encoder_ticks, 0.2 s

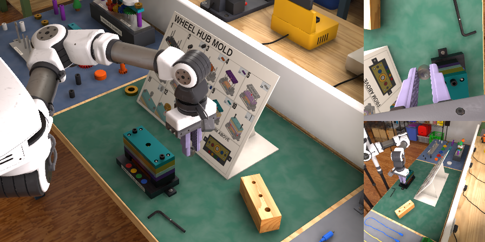R joints -57 97 78 124 78 95 22, 626 -42 1027, 0 -1 -100, -100 1 0, 19. Torso joints 677. Base. Camera 55 -748 1861, 47 61 -64, 79 -61 0
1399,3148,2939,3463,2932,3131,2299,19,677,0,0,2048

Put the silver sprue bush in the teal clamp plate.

1293,3141,2912,3501,2914,3154,2362,0,677,0,0,2048
